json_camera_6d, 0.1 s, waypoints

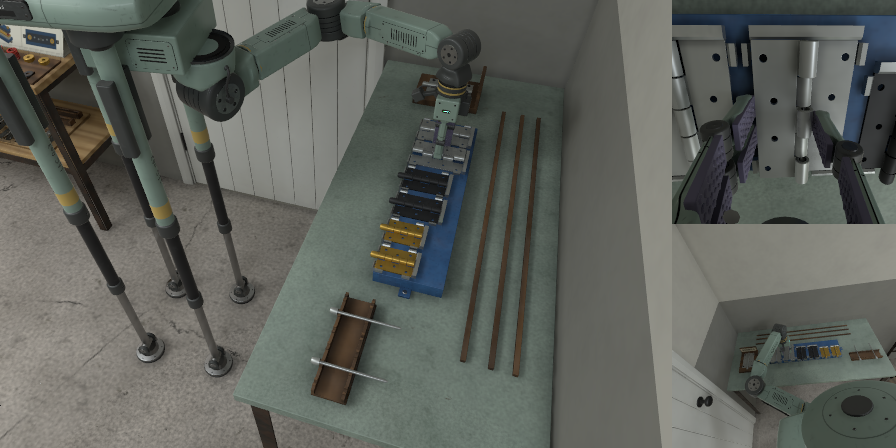R 254 -191 1259, -1 71 71, -30 67 -68, 46. Base. Camera 869, 0 -67 -75
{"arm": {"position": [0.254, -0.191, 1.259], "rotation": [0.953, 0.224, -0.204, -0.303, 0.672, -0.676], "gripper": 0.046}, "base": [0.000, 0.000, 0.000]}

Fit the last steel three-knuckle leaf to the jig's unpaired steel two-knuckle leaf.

{"arm": {"position": [0.254, -0.188, 1.263], "rotation": [0.956, 0.220, -0.196, -0.294, 0.675, -0.676], "gripper": 0.036}, "base": [0.000, 0.000, 0.000]}
